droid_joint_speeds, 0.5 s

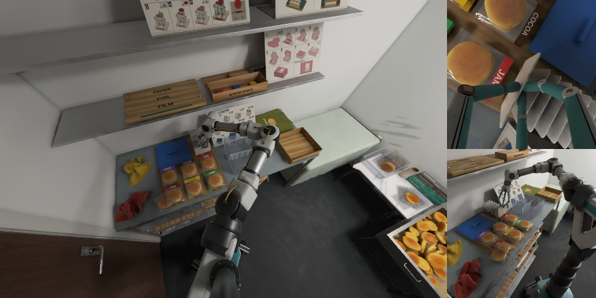R joints 63 105 -73 108 103 -62 45, 397 -618 153, 27 17 -95, 70 -71 7, 0, tips 0 -8 199, 5 3 199, -4 3 199. Torso joints 434. Base. Head -68 56. Camera 6 -80 1096, 20 -51 -84, -93 -37 0

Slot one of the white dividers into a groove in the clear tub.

[0.08, 0.43, 0.12, 0.39, 0.12, -0.19, -0.61, 0.99, 0.000, 0.000, 0.000, 0.000, 0.000, 0.000, 0.000, 0.000, 0.000, 0.000, 0.000, 0.000, 0.000, 0.00, 0.00]
